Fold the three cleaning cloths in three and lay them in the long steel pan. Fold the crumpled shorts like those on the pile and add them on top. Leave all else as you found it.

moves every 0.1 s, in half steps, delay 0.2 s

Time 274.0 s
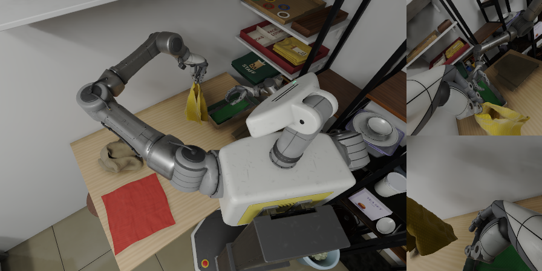C556 R542727464427544447441500581030t515528634i525574636m507573635r489574631e630708390 L497666438500600500411500454000t517460636i525447635m506447636r488449632e415631369

R495500494498498501500 L496494491500524500500t502484495
R494500492498496504500 L497496492500524500500t502484495
R496500491 L497496492500524500500t502484495
R495500494497498502500 L496496491500522500500t502484495
R495500494497498502500 L496496491500522500500t502484495
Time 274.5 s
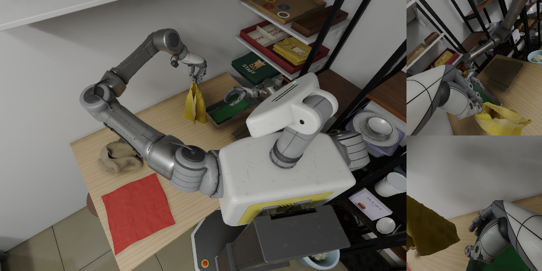C556 R540727463428541444439500579030t515528634i525574636m507573635r489574631e628708390 L495665437500600500403500475000t517460636i525447635m506447636r488449632e416633370

R495500494 L496496491500524500500t502484495
R494500492500498503500 L496494491501524502500t502484495
R494500492498498504500 L494494492501522502500t502484495
R494500492 L494494492500522500500t502484495
R494502492498498501500 L494496492498522501500t502484495
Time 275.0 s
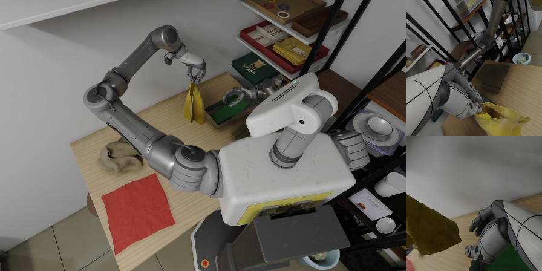C556 R538728462428538442438500578030t515528634i525574636m507573635r489574631e627708390 L494664435500600501400500496000t517460636i525447635m506447636r488449632e418635372

R494502492498496501500 L494496492498522501500t502484495
R494500492498496504500 L495496494500522500500t502484495
R494500492 L494494492500522500500t502484495
R493500490498498501500 L494494492500522500500t502484495
R493500490498498501500 L494496492501522502500t502484495
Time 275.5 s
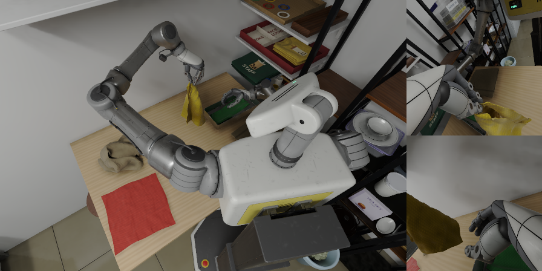C556 R536729460428535440436500577030t515528634i525574636m507573635r489574631e625709391 L492664434501600500401501515000t517460636i525447635m506447636r488449632e420636375

R491502492498498504500 L494496492501522502500t502484495
R491502492498498504500 L493496490498524501500t502484495
R493502490497498502500 L493496490498524501500t502484495
R493502490498498501500 L494496492500522500500t502484495
R493502490498496501500 L494494492500522500500t502484495
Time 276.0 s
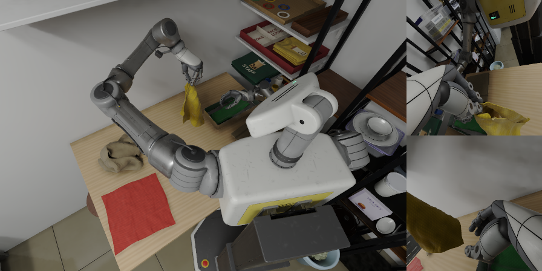C556 R534729458429533438435500576030t515528634i525574636m507573635r489574631e623709390 L489663432500600500407500536000t517460636i525447635m506447636r488449632e422636377

R493500490500496503500 L493494490500524500500t502484495
R491500492498498504500 L493496490501524502500t502484495
R490504490497498502500 L493496490501524502500t502484495
R492504489 L494496492498524501500t502484495
R492502489498498501500 L493496490498524501500t502484495
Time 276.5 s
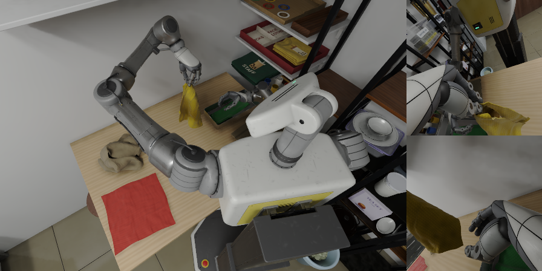C556 R532730456429530436433500574030t515528634i525574636m507573635r489574631e621710390 L487662430500600501416500554000t517460636i525447635m506447636r488449632e424635379

R490502490498498504500 L493496490500524500500t502484495e510480507
R490502490498496504500 L493494490500522500500t502484495e506468505
R493500490 L494494492500520500500t502484495e506468505
R494500492 L495496494501516502500t502484495e506478505
R495500494498500501500 L496496495501512502500t502484495e506484505
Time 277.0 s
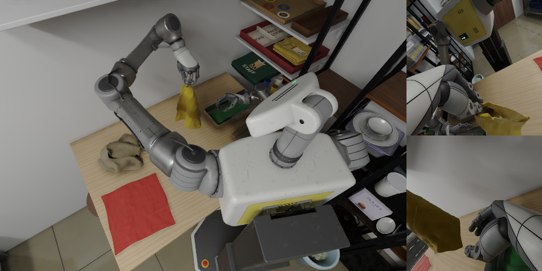C556 R529732454431527433431500572030t515528634i525574636m507573635r489574631e619710390 L485662429501600500429500571000t517460636i525447635m506447636r488449632e426632381

L499498496498508501500t502484495
R500498497 L500498497t502484495
L502500496500500500500t502484495
L502498496t502484495
Lt502484495
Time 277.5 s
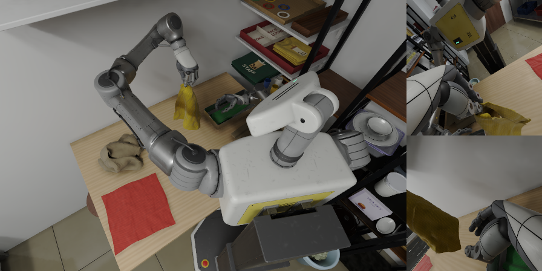C556 R528732453430526433431500572030t515528634i525574636m507573635r489574631e618710390 L484661428500600500435500576000t517460636i525447635m506447636r488449632e426628381

Lt502484495
Lt502484495
Lt502484495
Lt502484495
Lt502484495
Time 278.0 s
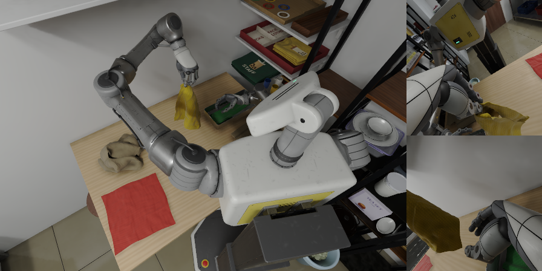C556 R528732453430526433431500572030t515528634i525574636m507573635r489574631e618710390 L484661428500600500435500576000t517460636i525447635m506447636r488449632e426628381

Lt502484495
Lt502484495
Lt502484495
Lt502484495
Lt502484495
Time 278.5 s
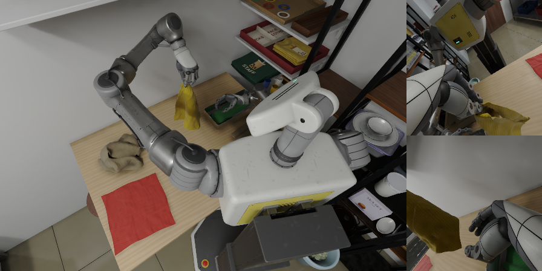C556 R528732453430526433431500572030t515528634i525574636m507573635r489574631e618710390 L484661428500600500435500576000t517460636i525447635m506447636r488449632e426628381

Lt502484495
Lt502484495
Lt502484495
Lt502484495
Lt502484495
R499498496500498500500t500498500i500502500m500502500r500502500 L502498496500502500500t502484495e505494504
R496500495500496500500 L502498496500506500500t502484495e505488504
R494502492501494502500m500502500 L502496493501510502500t502484495e510482507
R492502489501492502500 L502496493501514502500t502484495
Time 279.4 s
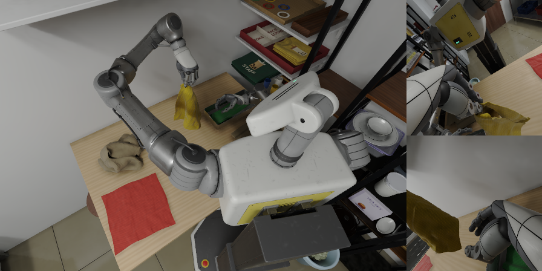C556 R528732453431526433431500572030t515528634i525574636m507573635r489574631e618710390 L484661428500600500435500576000t517460636i525447635m506447636r488449632e426627381

R491506487498492501500 L503498490500516500500t502484495e512488509
R488500487498492501500 L504494492500516500500t502484495e513482511
R485504483500490500500 L503496490500518500500t502484495e512484509
R485506483500490500500 L503496490500518500500t502484495e510488507
R484506482498490501500 L504498489500518500500t502484495e510488507
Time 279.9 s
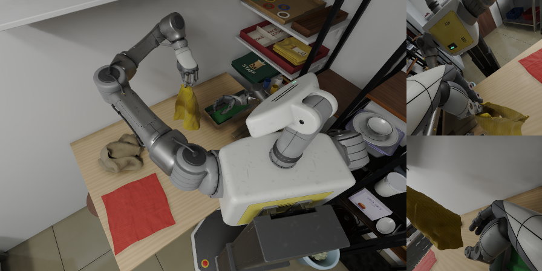C556 R525733451435525428426500567033t515526634i525576636m507576635r489576631e615709392 L484661427500600500445500583000t517460636i525447635m506447636r488449632e427623382

R486506481498492501500 L504498489500518500500t502484495e514484509
R486506481500492500500 L503496490500518500500t502484495e514482509
R486506481500492500500 L503496490501516502500t502484495e512488509
R483504477500492503500 L504496489501516502500t502484495e510488507
R482508476498494501500 L504498489500518500500t502484495e514486509
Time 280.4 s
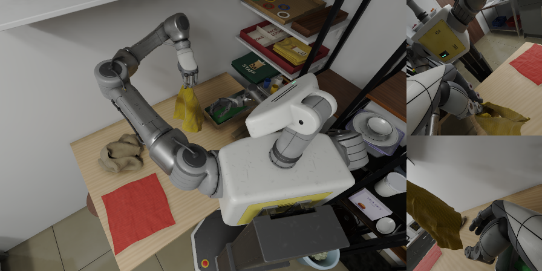C556 R522735447440524423421500562033t515526634i525576636m507576635r489576631e610709393 L484661425500600500458500591000t517460636i525447635m506447636r488449632e429619382

R484508475500494500500 L503496490498518501500t502484495e513488508
R484506475500492500500 L506496491500518500500t502484495e513486508
R484508472498492501500 L506498491500516500500t502484495e512484506
R484508475498494501500 L503496490500514500500t502484495e512484506
R486506478500496500500 L503496490500512500500t502484495e511484504
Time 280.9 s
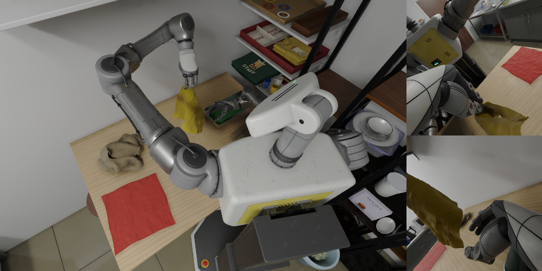C556 R517738441446523419417500555033t515526634i525576636m507576635r489576631e606708393 L485660423500600500474500597000t517460636i525447635m506447636r488449632e431614383

R490502483 L504496492500510500500t502484495e512486506
R496500488500498500500 Lt502484495
Lt502484495
Lt502484495
Lt502484495
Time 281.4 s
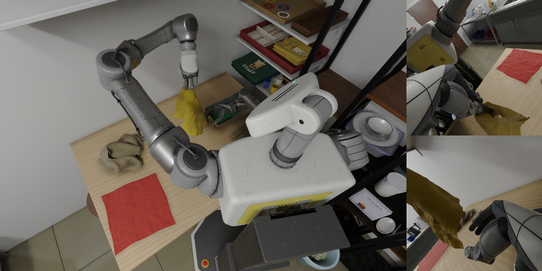C556 R513739436449522417415500552033t515526634i525576636m507576635r489576631e604709392 L485660421500600500484500599000t517460636i525447635m506447636r488449632e432610383

Lt502484495
Lt502484495
Lt502484495
Lt502484495
Lt502484495
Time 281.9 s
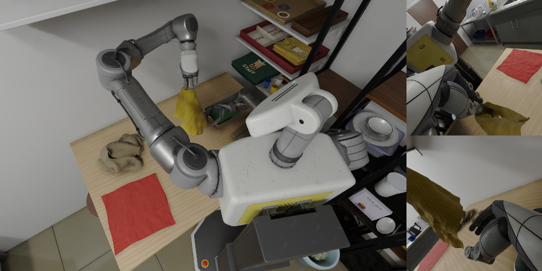C556 R513739436449522417415500552033t515526634i525576636m507576635r489576631e604709392 L485660422500600500484500599000t517460636i525447635m506447636r488449632e432610383

Lt502484495
Lt502484495
Lt502484495
Lt502484495
Lt502484495
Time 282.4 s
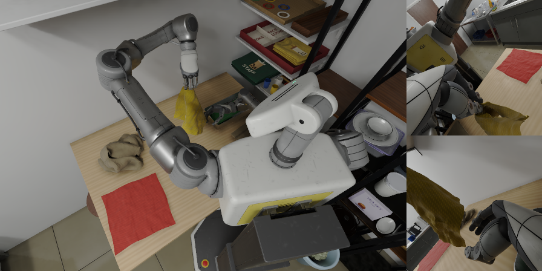C556 R513739436449522417415500552033t515526634i525576636m507576635r489576631e604709392 L485660422500600500484500599000t517460636i525447635m506447636r488449632e432610383

Lt502484495
Lt502484495
Lt502484495
Lt502484495
Lt502484495
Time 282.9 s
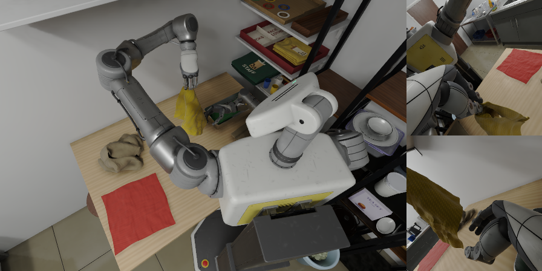C556 R513739436449522417415500552033t515526634i525576636m507576635r489576631e604709392 L485660422500600500484500599000t517460636i525447635m506447636r488449632e432610383

Lt502484495
R499498496 Lt502484495
R496502491 Lt502484495
R492504486 Lt502484495
R489508481 Lt502484495
R486508478 Lt502484495
R484508475 Lt502484495
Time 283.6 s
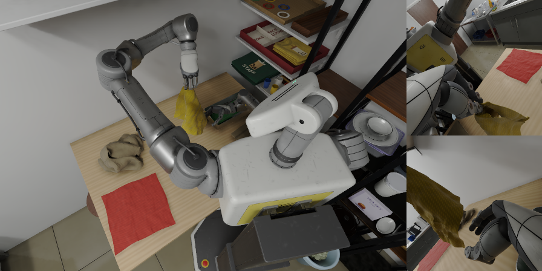C556 R512740435449522417415500552033t515526634i525576636m507576635r489576631e604710391 L485660422500600500484500599000t517460636i525447635m506447636r488449632e432610383

R483506473500502503500 Lt502484495
R480502473 Lt502484495
R479500471500500500500 Lt502484495
R480498470 Lt502484495
R484496472 Lt502484495
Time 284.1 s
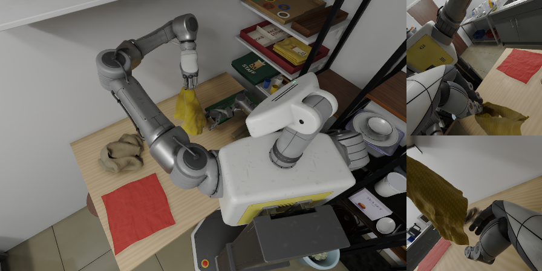C556 R508742430448522417415499553033t515526634i525576636m507576635r489576631e602713386 L485660422500600500484500599000t517460636i525447635m506447636r488449632e432610383

R485494473 Lt502484495
R487496475 Lt502484495
R487496479 Lt502484495
R492494486 Lt502484495
Lt502484495
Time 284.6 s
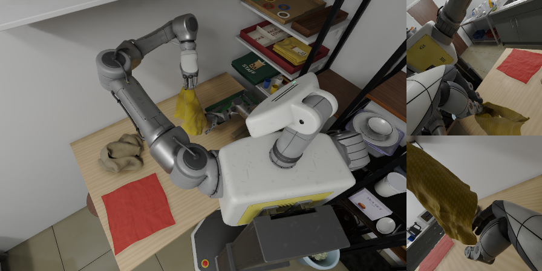C556 R503742422449522417415500552033t515526634i525576636m507576635r489576631e602717382 L485660422500600500484500599000t517460636i525447635m506447636r488449632e432610383

Lt502484495
Lt502484495
Lt502484495
Lt502484495
Lt502484495
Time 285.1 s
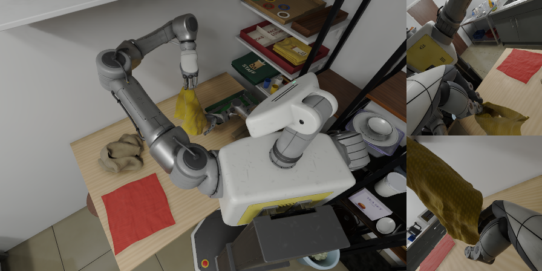C556 R501742421449522417415500552033t515526634i525576636m507576635r489576631e602717381 L485660422500600500484500599000t517460636i525447635m506447636r488449632e433610383

Lt502484495
Rt501504500i500495500m500497500r500497500 Lt502484495
R502494496t501505500i500494500m500495500r500495500 Lt502484495
Rt501505500i500494500m500495500 Lt502484495
R502494496t501504500i500493500m500495500r500495500 Lt502484495
Rt501504500i500493500m500495500r500495500 Lt502484495
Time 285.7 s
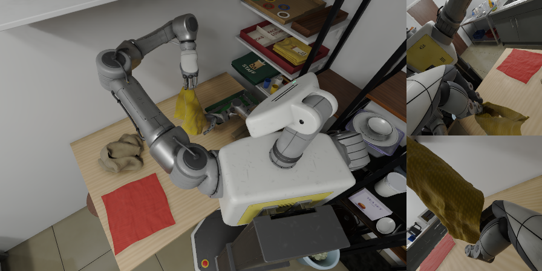C556 R501741421449522417415500552025t515530634i525571636m507572635r489572631e602717381 L485660422500600500484500599000t517460636i525447635m506447636r488449632e432610383

R502498499i500493499m500495500r500495500 Lt502484495
Rt501504500i500493499m500495500r500495500 Lt502484495
Rt501504500i500494500m500495500r500495500 Lt502484495
Rt501504500m500495500r500495500 Lt502484495
Rt501504500i499495500m500495500r500495500 Lt502484495
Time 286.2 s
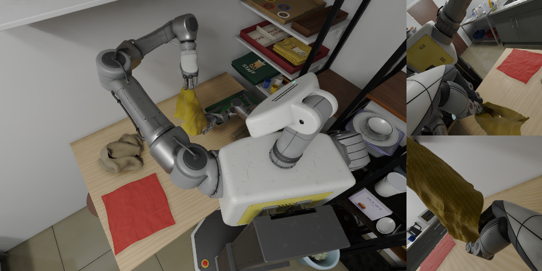C556 R501741421449522417415500552011t516535634i525560635m507565635r489565631e602717381 L485660422500600500484500599000t517460636i525447635m506447636r488449632e432610383

Rt501504500m500495500r500495500 Lt502484495
Rt501504500m500495500r500495500 Lt502484495
Rt501504500i500496499m500495500r500495500 Lt502484495
Rt501504500m500495500r500495500 Lt502484495
Rt501505500m500495500r500495500 Lt502484495
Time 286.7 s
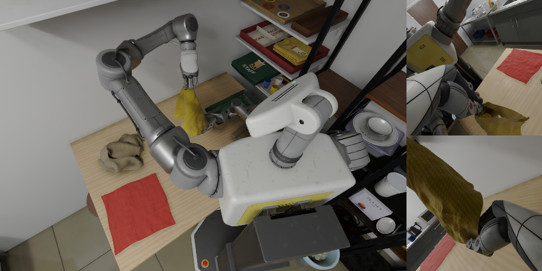C556 R501741421449522417415500552000t517541634i525555636m507557636r489557631e602717381 L485660422500600500484500599000t517460636i525447635m506447636r488449632e432610383

Rt501506500 Lt502484495
Rt501505498 Lt502484495
Rt502512496i498493498m499495497 Lt502484495
Rt502518493i497490496m499493496 Lt502484495
Rt502521493i497489496m499493496 Lt502484495
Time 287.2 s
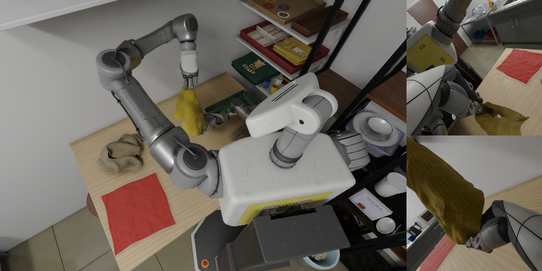C556 R501741421449522417415500552000t517541636i526555636m507554637r489552631e602717381 L485660422500600500484500599000t517460636i525447635m506447636r488449632e432610383

Rt502520493 Lt502484495
Rt502520493 Lt502484495
Rt502520493 Lt502484495
Rt502520493 Lt502484495
Rt502520493 Lt502484495
R506490501503502498500t502520493e512494509 L496500495501498502500t502484495
R510480503506504495500t502520493e525494514 L489502488501494502500t502484495e491492492
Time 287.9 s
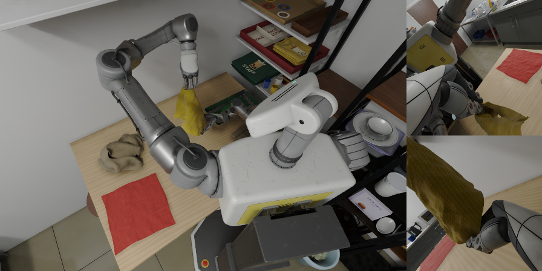C556 R501741421449522417415500552000t517542635i525554636m506552636r489551631e602717381 L485660422500600500484500599000t517460636i525447635m506447636r488449632e432610383

R516468508511504494500t502520493e541490519 L480504483500488500500t502484495e482484479
R519460509514506492500t502520493e544488520 L475506479500482500500t502484495e475490473
R521452512517508490500t502520493 L469510478500478500500t502484495e467502469
R519450513516508488500t502520493 L466512478500478500500t502484495e466506468
R519448513516506488500t502520493 L468514477500480500500t502484495
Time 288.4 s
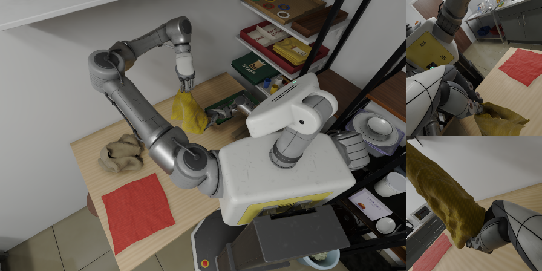C556 R504735423447532421417500556000t517542635i525554636m506552636r489551631e610716384 L480662418499600500474500597000t517460636i525447635m506447636r488449632e428608379

R518450511518506487500t502520493 L470512480500480500500t502484495
R517450510519508489500t502520493 L474514482500480500500t502484495
R514452509517508490500t502520493 L477516482500480500500t502484495
R514454509516506488500t502520493 L480516483500482500500t502484495
R513454508517506485500t502520493 L481516484500482500500t502484495
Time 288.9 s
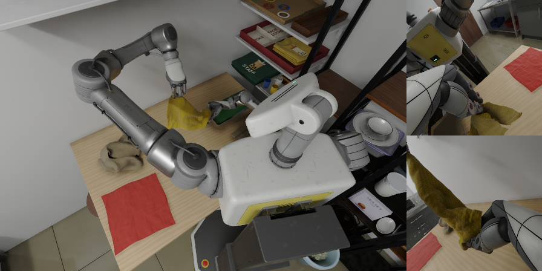C556 R508724427447548430420500561000t517542635i525554636m506552636r489551631e620713387 L473665414499600500458499591000t517460636i525447635m506447636r488449632e420609369

R513456511517506485500t502520493 L479520485500482500500t502484495
R513456511518506487500t502520493 L479522485500484500500t502484495
R512458509517506485500t502520493 L482522486500484500500t502484495
R510456507517506485500t502520493 L485522486500484500500t502484495
R510458507517504485500t502520493 L486522488500484500500t502484495
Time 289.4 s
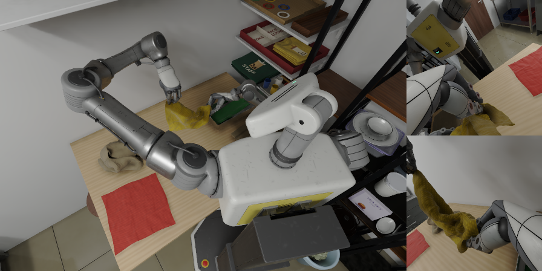C556 R511712431450566444425500566000t517542635i525554636m506552636r489551631e624708392 L466671410500600500443500582000t517460636i525447635m506447636r488449632e414611362

R509458508518504484500t502520493 L486522488502486499500t502484495
R505458506518506484500t502520493 L487524489500484500500t502484495
R504456505517506485500t502520493 L488524491500484500500t502484495
R504456505515506484500t502520493 L491524492500484500500t502484495
R502456503515506484500t502520493 L495524494500484500500t502484495
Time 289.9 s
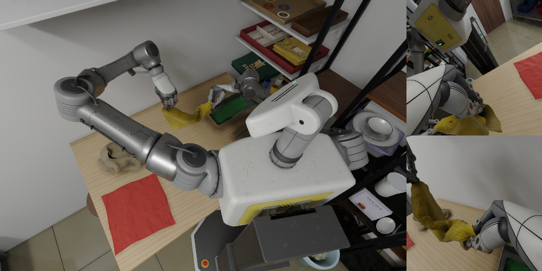C556 R513702434458580457428500570000t517542635i525554636m506552636r489551631e624701399 L462678408500600500431500573000t517460636i525447635m506447636r488449632e410614356

R498456501515506484500t502520493 L498524494500484500500t502484495
R497456500515504484500t502520493 L499524496500484500500t502484495
R496454501515504484500t502520493 L499524496503482500500t502484495
R496452501515506484500t502520493 L499524496503482500500t502484495
R496452501515506484500t502520493 L499524496500482500500t502484495
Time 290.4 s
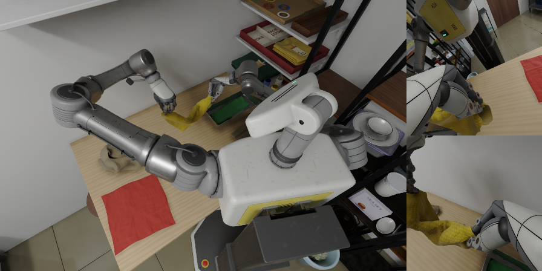C556 R513692435469590471432500573000t517542635i525554636m506552636r489551631e621692407 L460685407500600500422500562000t517460636i525447635m506447636r488449632e407617352

R497452502515506484500t502520493 L500522497500484500500t502484495
R497454502514506482500t502520493 L502524496500484500500t502484495
R496452501514506482500t502520493 L502524496500482500500t502484495
R494452502514506482500t502520493 L502524496502482499500t502484495
R494452502514508482500t502520493 L500526497502482499500t502484495
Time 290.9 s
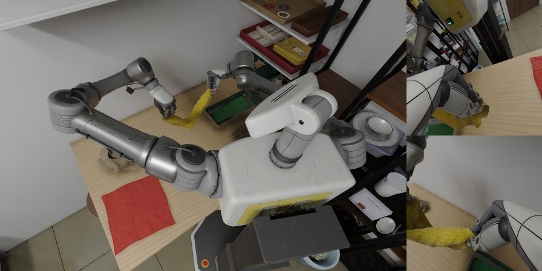C556 R512680437482597485436500577000t517542635i525554636m506552636r489551631e614679415 L460692406500600500413500549000t517460636i525447635m506447636r488449632e405619349

R496454501513506483500t502520493 L500524497500482500500t502484495
R496456501514506485500t502520493 L503522498500484500500t502484495
R498464501511506487500t502520493 L503518498501486502500t502484495
R498472501507504490500t502520493e482454513 L503512498501490502500t502484495
R500482500505502494500t502520493e494466509 L503506498500494500500t502484495
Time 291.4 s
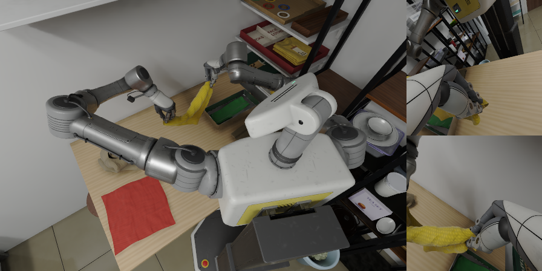C556 R510669438496600498441500581000t517542635i525554636m506552636r489551631e605665421 L459699406500600500406500535000t517460636i525447635m506447636r488449632e404621346

Rt502520493 Lt502484495
R503498498500500500500t502520493 Lt502484495
R503498498t502520493 Lt502484495
Rt502520493 Lt502484495
Rt502520493 Lt502484495
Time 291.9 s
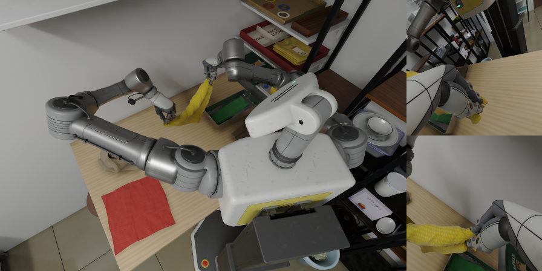C556 R510666439500600500442500582000t517542635i525554636m506552636r489551631e603659423 L459700406500600500405500531000t517460636i525447635m506447636r488449632e403622345

Rt502520493 Lt502484495
Rt502520493 Lt502484495
Rt502520493 Lt502484495
Rt502520493 Lt502484495
Rt502520493 Lt501487495i498505498m500501498r500497500
Rt502520493 Lt500499498i500493501m501491500r500492500
Rt502520493 Lt498510499i501482501m501478502r500482500
Rt502520493 Lt498513499i500482500m500482500r500479500
Rt502520493 Lt498513500i500481499m500487499r500485500
